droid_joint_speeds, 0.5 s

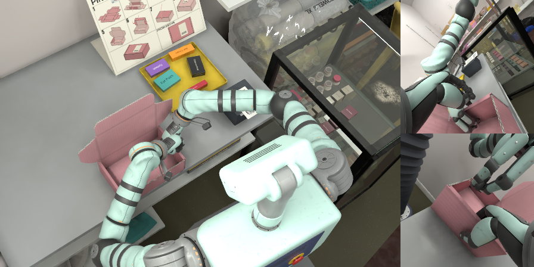R joints 66 31 -70 76 118 -64 -38, 469 0 879, -1 2 -100, -17 99 2, 3, tips 12 34 102, 14 49 104, 4 49 101. L joints 32 26 -31 116 76 -81 12, 413 7 959, 10 -23 -97, -38 89 -25, 0, tips 13 -46 99, 19 -39 102, 4 -37 100. Torso joints 300. Base. Camera -184 380 2340, 39 -30 -87, -50 -86 7

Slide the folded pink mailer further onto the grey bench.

[0.00, 0.00, 0.00, 0.00, 0.00, 0.00, 0.00, 1.00, 0.000, 0.000, 0.000, 0.000, 0.000, 0.000, 0.000, 0.000, 0.000, -0.13, 0.69, 0.43, -0.01, 0.95, -0.18, -0.50, 0.48, -0.002, 0.018, 0.001, -0.002, -0.016, 0.000, 0.002, -0.016, 0.000, 0.000, 0.000, 0.000, 0.000]
